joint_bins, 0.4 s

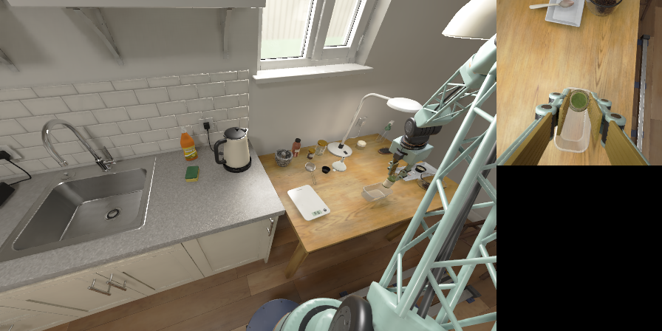R joints 38 47 98 -31 22 -118, 700 -613 936, 9 -32 -94, -96 -29 0, 33. Torso joints 170. Base. Camera 62 210 1604, 73 0 -69, 0 -100 0

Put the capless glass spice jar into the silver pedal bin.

122 111 139 135 133 122 0 128 128 128 128
